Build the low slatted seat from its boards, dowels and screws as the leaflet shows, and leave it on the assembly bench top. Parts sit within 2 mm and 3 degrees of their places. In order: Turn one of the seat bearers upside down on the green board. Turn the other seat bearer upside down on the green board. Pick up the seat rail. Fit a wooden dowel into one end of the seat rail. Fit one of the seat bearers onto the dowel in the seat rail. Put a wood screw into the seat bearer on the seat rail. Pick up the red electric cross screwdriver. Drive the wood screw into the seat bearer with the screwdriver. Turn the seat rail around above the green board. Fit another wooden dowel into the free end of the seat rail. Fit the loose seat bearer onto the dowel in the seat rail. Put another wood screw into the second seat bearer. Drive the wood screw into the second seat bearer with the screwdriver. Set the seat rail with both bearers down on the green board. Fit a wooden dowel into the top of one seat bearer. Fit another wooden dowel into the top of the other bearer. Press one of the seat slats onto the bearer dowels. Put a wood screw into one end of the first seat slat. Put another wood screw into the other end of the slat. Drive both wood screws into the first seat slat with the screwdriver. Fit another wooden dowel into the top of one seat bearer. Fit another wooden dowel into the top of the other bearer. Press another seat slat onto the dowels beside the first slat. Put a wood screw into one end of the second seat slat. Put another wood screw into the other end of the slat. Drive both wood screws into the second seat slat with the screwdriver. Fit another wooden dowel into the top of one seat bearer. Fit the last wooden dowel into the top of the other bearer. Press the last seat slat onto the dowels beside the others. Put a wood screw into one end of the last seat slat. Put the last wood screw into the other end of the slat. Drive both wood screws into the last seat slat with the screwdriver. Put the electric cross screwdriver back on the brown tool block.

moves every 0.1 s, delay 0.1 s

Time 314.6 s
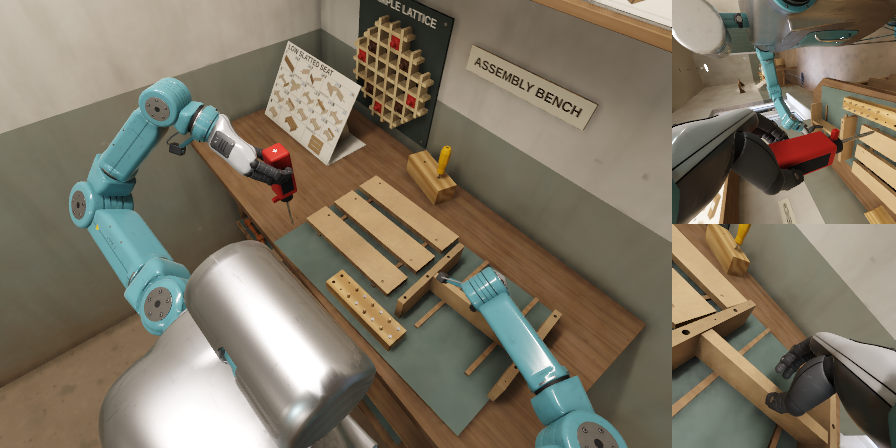C550 R585708364500600500570500572032t515523624i523570626m507571625e587658275 L470625390567562541448500585036t516479624i523428626m507429625e380643381

R454479511500479500500e496489510
R447485512500478500500e493493515
R443490513500478500500e490496519
R442495513500479501500e488498521
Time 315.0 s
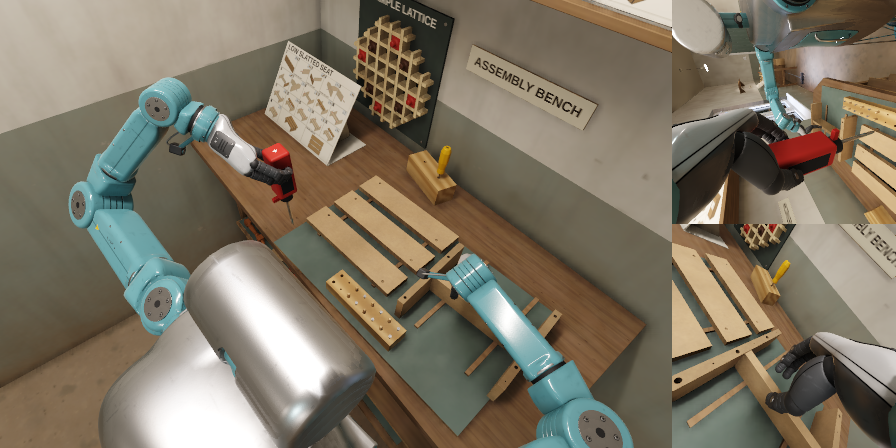C550 R567698368500600500547500588032t515523624i523570626m507571625e585653279 L470625390567562541448500585036t516479624i523428626m507429625e379643380

R443499514500480501500
R443503513500480500500
R443507513500479500500
R444511513500479501500
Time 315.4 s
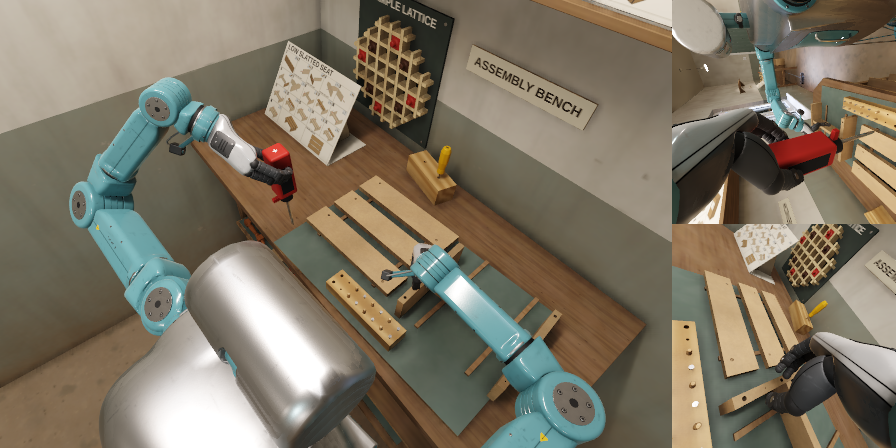C550 R543698374500600500519500598032t515523624i523570626m507571625e579653289 L470625390567562541448500585036t516479624i523428626m507429625e380643381

R448515512500479501500
R453518511500480500500e479509519
R461521509501481500500e481509516
R469524506501484501500
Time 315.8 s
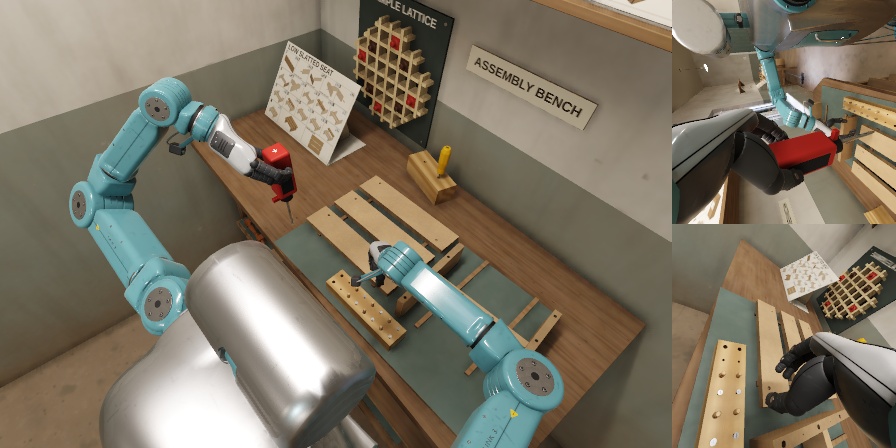C550 R521703379500600499489501599032t515523624i523570626m507571625e570657298 L470625390567562541448500585036t516479624i523428626m507429625e380643381

R482526503500490501500
R493524502500496500500
R499515501
hold
